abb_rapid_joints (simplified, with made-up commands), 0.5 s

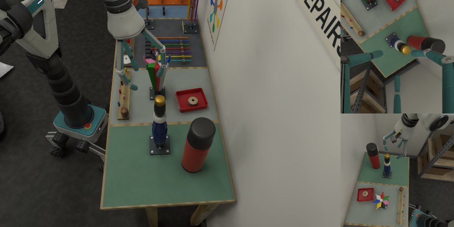R joints 144 40 -112 95 118 -92 90, 599 -220 422, 20 -1 -98, 76 -63 16, 74, tips 0 -43 199, 38 22 200, -37 22 200. Torso joints 324. Base. Camera 788 -625 911, -13 53 -84, 95 30 4
MoveAbsJ [143.6,39.6,-112.2,95.1,118.4,-92.3,89.5], v10, fine, tool0;
g_MoveTo 73.8;
Set_thumb [0.0,-43.4,199.5];
Set_index [37.8,21.6,199.9];
Set_middle [-37.2,21.5,199.7];
Set_torso [324.2];
Set_base [0.0,0.0,0.0];

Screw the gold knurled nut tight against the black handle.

MoveAbsJ [145.9,43.1,-112.5,103.3,116.8,-89.9,91.2], v80, fine, tool0;
g_MoveTo 74.1;
Set_thumb [0.0,-43.4,199.4];
Set_index [37.3,21.3,199.9];
Set_middle [-37.5,21.6,199.7];
Set_base [0.0,0.2,0.0];
